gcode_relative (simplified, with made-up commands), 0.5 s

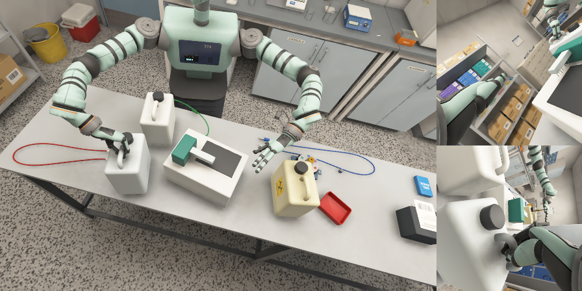R 654 -245 193, 49 7 -87, -14 99 1, 0, tips 14 48 99, 20 47 103, 5 42 100. L 670 228 227, 33 -32 -89, -67 59 -45, 25, tips 47 -87 62, 23 -121 81, 4 -129 86. Base. Camera 1003 6 853, -52 10 -85, 1 99 11

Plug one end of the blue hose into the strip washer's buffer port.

T1 G91 G1 X3.9 Y1.2 Z-7.4 A-0.4 B-0.8 C-0.2 S0.0
T1 M100 (thumb) -6.8 -29.2 24.4
T1 M100 (index) 3.6 20.7 9.8
T1 M100 (middle) 0.9 10.3 6.5
T2 G91 G1 X0.0 Y0.6 Z-0.1 A0.0 B0.0 C0.0 S25.2
